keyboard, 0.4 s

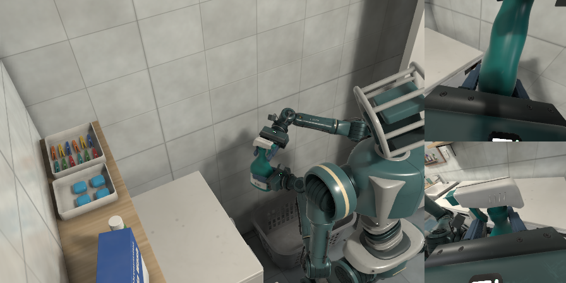R 107 1089 1116, -57 29 -77, -81 0 59, 50. L 98 1206 1136, -74 22 63, 65 2 76, 56. Camera 1332, -6 66 74, 100 9 0

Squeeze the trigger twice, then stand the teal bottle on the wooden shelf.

R> z35 L> x9
